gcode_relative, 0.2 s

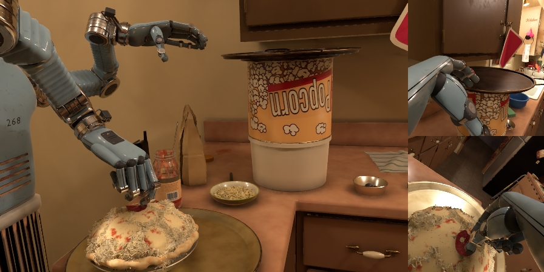R 422 25 1040, -11 2 -99, 98 -17 -11, 2, tips 18 70 126, 17 106 127, 6 69 81, -10 63 71, -20 61 62. L 415 368 1340, 68 -28 -67, -60 -74 -30, 108, tips 16 -23 126, 25 -155 127, 7 -155 127, -11 -156 122, -28 -156 103. Camera 797 -600 1332, -32 92 -23, 95 32 -5

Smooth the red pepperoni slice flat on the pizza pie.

T1 G91 G1 X0.3 Y0.2 Z-2.4 A0.0 B0.0 C0.0 S0.0
